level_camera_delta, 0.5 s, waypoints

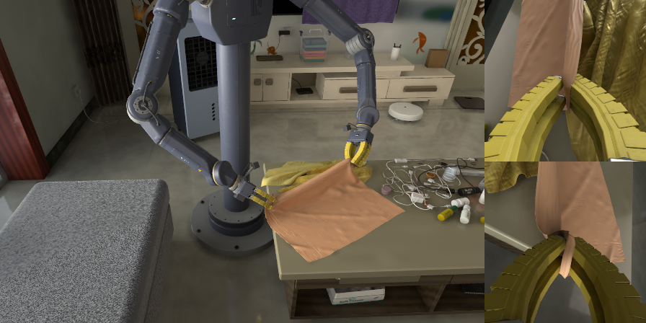R 107 870 1008, 82 57 -3, 28 -45 -85, 0. L 465 847 1229, -34 65 -68, -59 42 69, 0. Camera 1455, 0 56 83, 100 1 0

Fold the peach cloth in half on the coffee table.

R494516509497498500500 L495513508498502498500
